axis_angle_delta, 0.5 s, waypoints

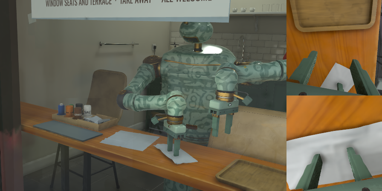R 500 7 13, 0 0 -100, -70 -71 0, 46. L 553 203 141, 1 -1 -100, 86 -51 1, 60. Base. Camera 1668 348 474, -91 -38 -19, -39 92 4

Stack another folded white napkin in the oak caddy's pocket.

right position: -0.1 0.0 -0.3; rotation: -0.88 0.47 -0.12 0.3; gripper: 3.3
left position: 0.0 0.0 0.0
